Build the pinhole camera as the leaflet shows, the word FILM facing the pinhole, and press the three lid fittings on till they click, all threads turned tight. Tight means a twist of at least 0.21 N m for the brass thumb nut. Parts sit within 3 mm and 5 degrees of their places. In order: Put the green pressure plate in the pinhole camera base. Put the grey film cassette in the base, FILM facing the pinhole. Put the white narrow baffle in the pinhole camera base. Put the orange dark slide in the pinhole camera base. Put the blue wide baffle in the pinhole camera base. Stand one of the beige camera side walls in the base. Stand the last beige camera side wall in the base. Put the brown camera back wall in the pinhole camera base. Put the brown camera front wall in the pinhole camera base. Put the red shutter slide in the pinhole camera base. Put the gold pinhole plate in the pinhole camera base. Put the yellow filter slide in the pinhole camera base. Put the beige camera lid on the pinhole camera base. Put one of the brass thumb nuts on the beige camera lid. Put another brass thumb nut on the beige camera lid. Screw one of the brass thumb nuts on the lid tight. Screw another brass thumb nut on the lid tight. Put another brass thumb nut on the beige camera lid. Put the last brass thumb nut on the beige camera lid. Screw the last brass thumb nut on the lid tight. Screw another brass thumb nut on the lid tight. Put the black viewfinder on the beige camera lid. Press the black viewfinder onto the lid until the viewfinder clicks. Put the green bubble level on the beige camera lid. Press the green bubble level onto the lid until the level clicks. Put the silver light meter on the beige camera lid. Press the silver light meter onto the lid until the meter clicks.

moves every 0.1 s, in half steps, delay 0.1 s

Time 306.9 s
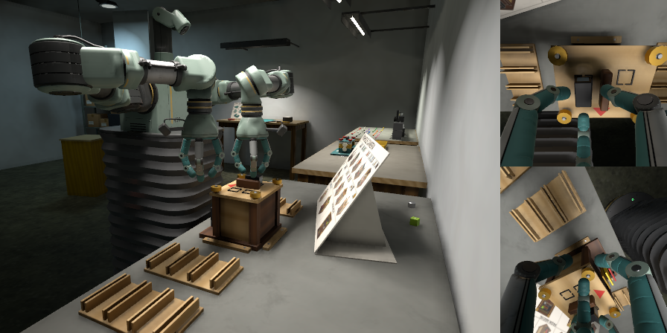C513 R470549444500600500494500600036t500474646i523513646m477514646e414488403 L503552470501600499506499400047t500535647i525485647m475485646e526490537

hold
Lt500496500
Lt500498500
Lt500496500i496503500m503502500
Lt500495500i495503500m504502500
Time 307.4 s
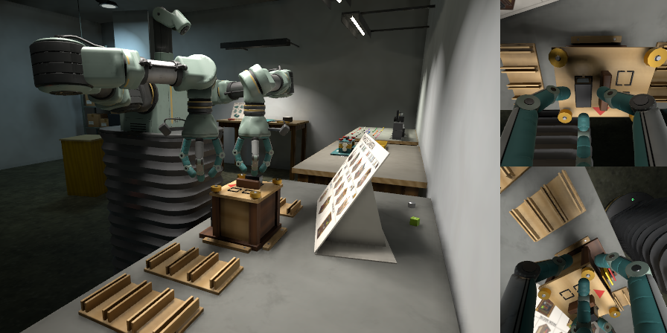C513 R471549444500600500494500600036t500474646i523513646m477514646e414488403 L504551469500600500506500400043t500530647i525485647m475485646e526490536

Lt500495500
Lt500495500i495503500m504502500
Lt500495500i495503500m504502500
Lt500495500i495503500m504502500
Lt500495500i495503500m504502500
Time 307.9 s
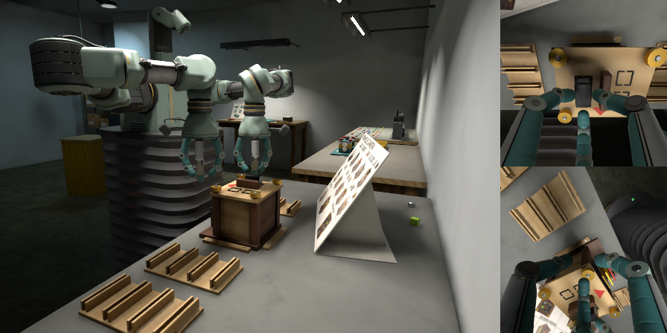C513 R471549444500600500494500600036t500474646i523513646m477514646e414488403 L504551469500600500506500400028t500522647i518490647m480488646e526490536

Lt500495500i495503500m504502500
Lt500495500i495503499m504503500
Lt500495500i495503499m504503500
Lt500495500i495503500m504503500
Lt500495500m504502500
